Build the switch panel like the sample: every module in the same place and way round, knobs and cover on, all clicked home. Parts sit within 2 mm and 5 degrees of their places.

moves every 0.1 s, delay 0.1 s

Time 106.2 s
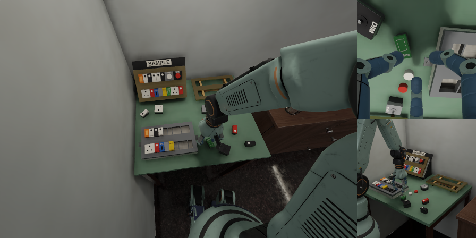C560 R533648313500600500403500525043t500471647i525514646m475515647e547513267

R505511501500492500500
R502507500
hold
hold
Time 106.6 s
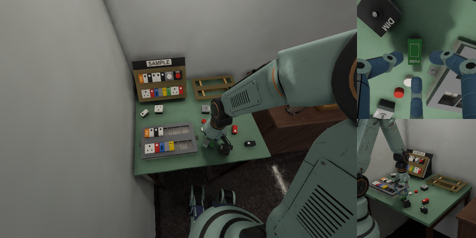C560 R537653313500600500400500508043t500471647i525514646m475515647e548515270

hold
R501505499500501500500t500505500i496498500m504497500
R502511499500502500500
R502513500500502500500t500505500i496498500m504497500
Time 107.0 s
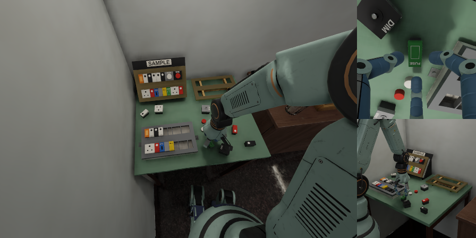C560 R537655313500600500400500509036t500474647i523513646m477513647e548516272

R501512500t500505500i496498500m505498500
R500508499t500505500i496498500m505498500
Rt500505500i496498500m505498500
Rt500505500i496498500m505497500
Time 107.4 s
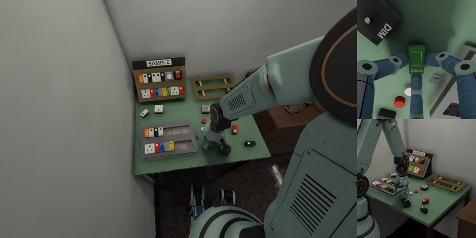C560 R537658313500600500401500510026t500480647i519511647m482511647e547518275

Rt500501500i498499500m500499500
Rt500504498i494496497m506496497
Rt500509495i489493494m512493493
R500499500t500513493i484490491m517491490
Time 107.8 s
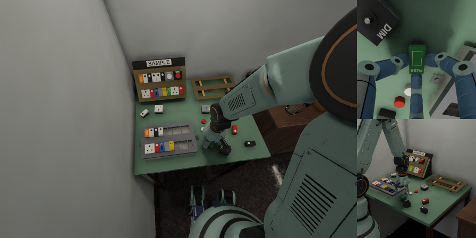C560 R537658313500600500401500510023t500481646i517510646m483510646e547518275

R500491500m516491491
R499481500m515491492
R494471500500502500500
R484466499500504499500
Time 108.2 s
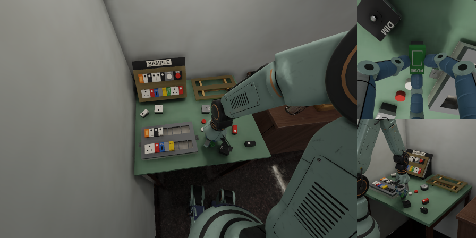C560 R536651312500600500401500511021t500482646i517510646m485510645e548514268

R467471498499507499500
R451480497499509500500t500512495i483490491
R439491496499512500500
R434499495498513500500
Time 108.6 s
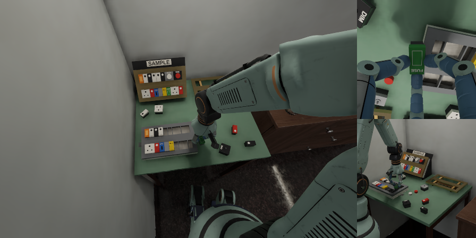C560 R517641311501600499403501525021t500482646i517510646m485509645e543512263

R442506495498512500500t500513494m515491492
R456510496499509501500
R473511498499506501500
R488509499
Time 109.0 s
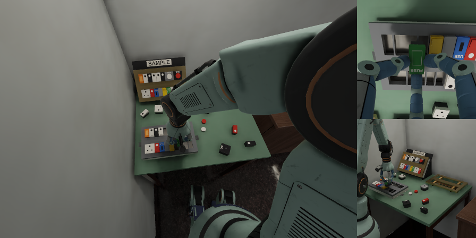C560 R498644309501600497407502537021t500482646i517510646m485509645e535515267

R497506500
hold
hold
hold
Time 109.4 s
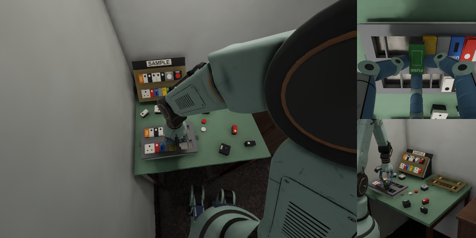C560 R497646309501600496408502538021t500482646i517510646m485509645e533517270

R500501500499500500500
R500503500497499501500
R500505500495499501500
R500506500495499500500
R500506500495499500500
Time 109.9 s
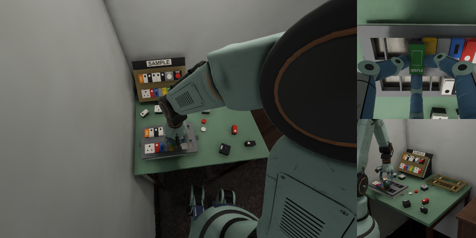C560 R497647309500600492407503537021t500482646i517510646m485509645e532518272

R500506500
R500506500499500500500
R501504500
R500503501
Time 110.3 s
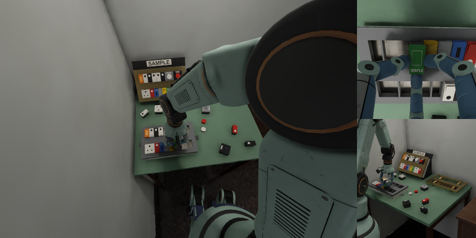C560 R497650309500599488407505536021t500482646i517510646m485509645e531520274

R500502500504500500500
R501503497509500501500
R501503495511500502500
R500502497507500501500i484489491m514491493
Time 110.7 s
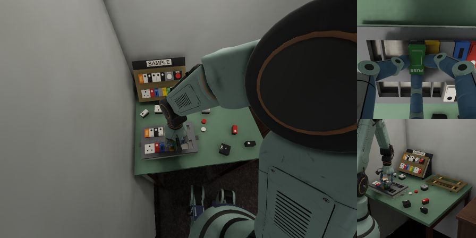C560 R497651309499600496407501537021t500482646i517510646m485509645e532519272

hold
hold
hold
Rt500509496i489492494m510494495
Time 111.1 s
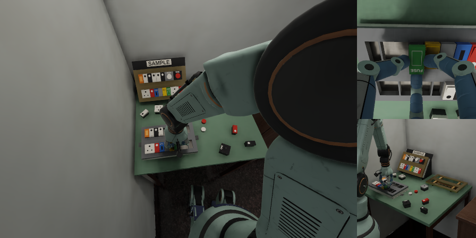C560 R497651309499600500407499536021t500482646i517510646m484509646e532518271

Rt500503499i497498499m503498499
Rt500499500i501501500m499501500
Rt500497500i503502500m497502500
Rt500495500i504502500m495503500
Rt500492500i506503500m494504500
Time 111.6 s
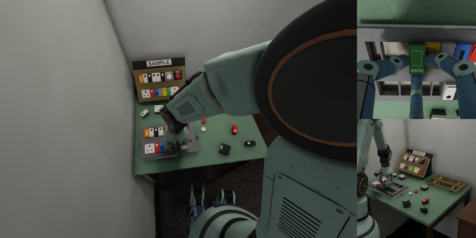C560 R497651309499600500407499536025t500480646i518511646m482510646e532518271

Rt500494500m495503500
Rt500497500
Ri503501501
Ri503501501
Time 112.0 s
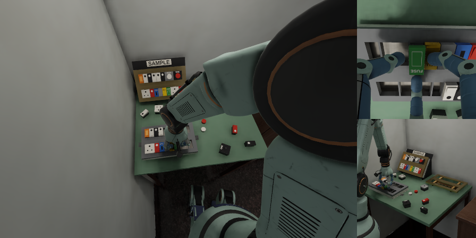C560 R497652309499600500407499537038t500473646i523513646m476514646e532518271

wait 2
R500491500t500506501i496497501m505497501
R500484500500498500500t500501500i499499500m501499500
R502486498500486500500t500506498i491495497m508495497
R505494497500473499500t500512495i484491493m515491493
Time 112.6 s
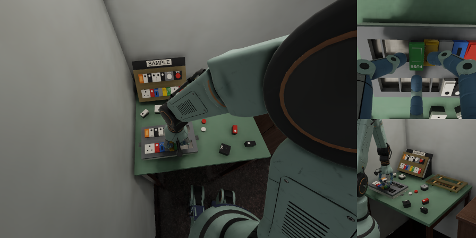C560 R497647308499600500406499533033t500475647i522512647m479512646e534516269

R506499496500467499500t500504501i497499501m503498501
R505503496500469499500t500501502i500500503m499500503
R503505497500481500500t500496502i504503503m496503503
R501507499500493500500t500505498i493496497m507496497
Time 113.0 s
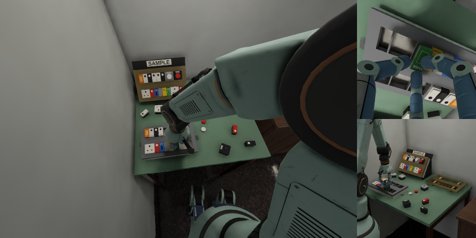C560 R499647307500600500400500493019t500481646i515509646m485508645e534516268

R500509500t500501500i499500500m500501500
R500511500t500505499i494496498m505497498
R500511500t500508496i490494495m509495495
R500512500t500498501i505503502m496502503
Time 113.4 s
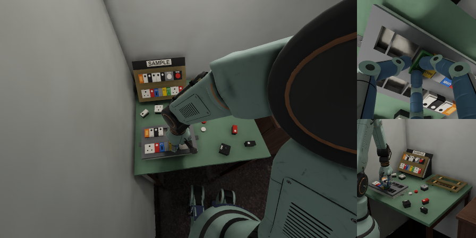C560 R499650307500600500401500487013t500484646i512507645m488507644e533517270

R500513500i509505504m492504504
R501513500t500494503i513508507m489507507
R500510500i513508507m487507507
Ri514508507m486507507
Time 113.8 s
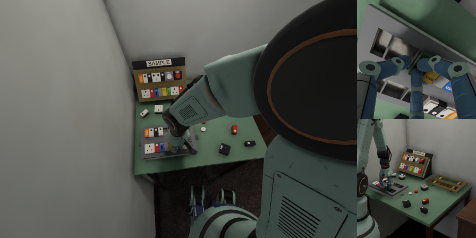C560 R499653307500600500401500487009t500482646i509505642m492505642e532519272

Ri515509508m484508508
Ri517510509m482509509
R500508499t500494500i524514508m474513508
R500502499t500489500i532519507m466517507
R500494500t500490500i535520507m464518507
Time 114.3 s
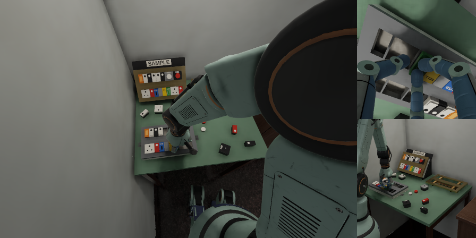C560 R499653307500600500401500487016t500479647i512508643m489507643e532518272

R503490500500502500500i531517504m468517504
R510487501500504500500i506503500m489506500
R524487501500509500500i489493498m511495498
R538490502500514500500i484490498m517491498
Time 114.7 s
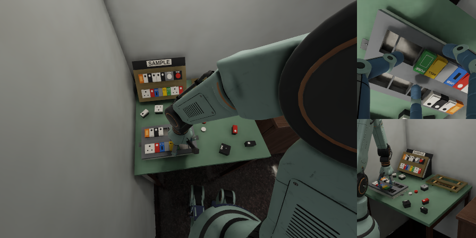C560 R503648307500600500400500491067t500471647i541524649m457524649e535516268

R550495502500519500500i488493498m514493498
R558498503500522499500m508496499
R560500503499522499500m504498499
R561500502499522499500
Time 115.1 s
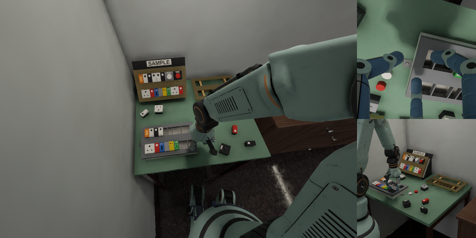C560 R528646308499600500403499524044t500471647i526515647m474515647e547512263

R561500503500523499500
R561500503500523499500
R561500503500523499500
R561500503500523499500
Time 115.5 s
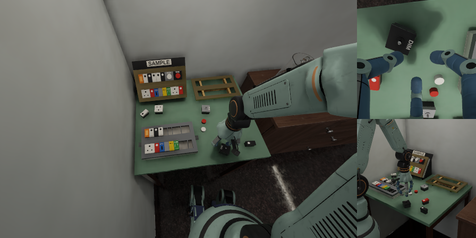C560 R554646309499600500417499555043t500471647i526515647m474515647e554511262

R561501503500523499500
R559502502500522498500
R550507502500518498500
R538513502500514499500
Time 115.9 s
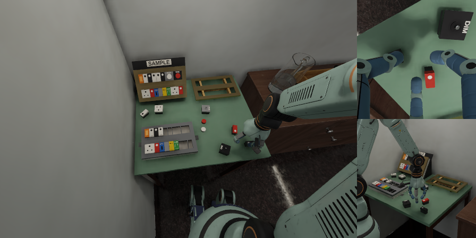C560 R579648310499600500438499578043t500471647i526515647m474515647e561513265

R523514502500509499500
R511512501500504499500
R503507500
hold
